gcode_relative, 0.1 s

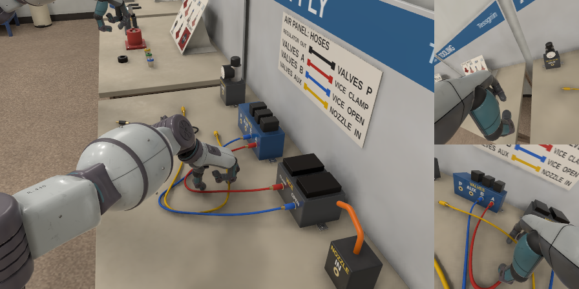R 804 -284 23, 4 17 -98, 99 -14 1, 35, tips 20 20 150, 24 97 151, 9 54 91. L 677 377 282, 0 0 -100, -90 -44 0, 13, tips 24 -35 133, 26 -82 135, 8 -54 93. Base. Camera 515 -1001 678, 31 77 -56, 92 -38 -1

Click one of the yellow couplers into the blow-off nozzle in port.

T1 G91 G1 X1.1 Y0.0 Z0.8 A0.0 B0.0 C0.0 S46.1
T1 M100 (index) 1.0 -5.3 0.3
T2 G91 G1 X0.0 Y0.0 Z0.0 A0.0 B0.0 C0.0 S13.3
